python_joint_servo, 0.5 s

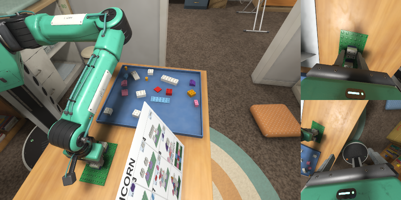R joints 113 16 -88 95 -67 97 -99, 499 11 1102, 0 0 -100, 0 -100 0, 110. L joints 101 48 -116 98 96 -72 9, 593 284 832, 0 1 -100, -63 -78 0, 40. Torso joints 543. Base. Camera 865 385 1398, -57 29 -77, 49 87 -3
right.servo_j([1.980, 0.276, -1.533, 1.659, -1.161, 1.687, -1.728])
right.gripper.move(0.110)
left.servo_j([1.769, 0.840, -2.025, 1.716, 1.668, -1.257, 0.151])
left.gripper.move(0.040)
torso.move(0.543)
base.move(0.000, 0.000, 0.000)

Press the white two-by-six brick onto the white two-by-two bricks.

right.servo_j([1.979, 0.275, -1.534, 1.660, -1.162, 1.686, -1.727])
left.servo_j([1.840, 0.958, -2.023, 1.779, 1.688, -1.325, 0.197])
left.gripper.move(0.048)
